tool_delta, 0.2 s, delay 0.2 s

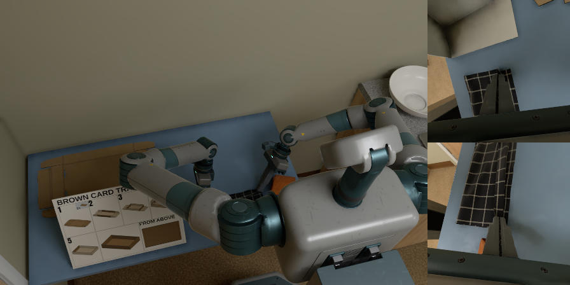R 247 1523 845, -37 82 -44, -23 38 90, 1. L -7 1525 770, -10 91 -41, -16 39 91, 1. Base. Camera 1550, 3 82 57, 100 -4 0

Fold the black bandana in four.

R502495495500500500499 L500494494500500500499 B500500500
